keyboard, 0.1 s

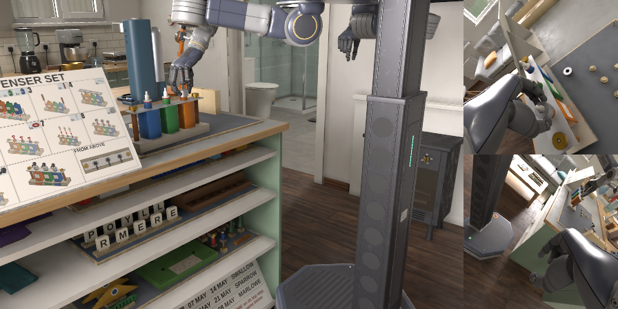R 506 153 1720, 0 100 0, -67 0 -74, 18, tips 15 24 124, 15 70 126, 7 43 74, -10 40 66, -21 39 59. L -168 205 1302, 0 100 0, 68 0 73, 29, tips 15 -25 124, 24 -68 125, 6 -69 126, -10 -40 66, -21 -39 60. Base. Camera 1247, -1 32 95, 100 3 0

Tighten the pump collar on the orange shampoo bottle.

R> x1 L> x12 thumb 1 -13 -4 index -1 6 -2 middle 0 6 -3 ring 0 0 -2 little 0 -1 -2
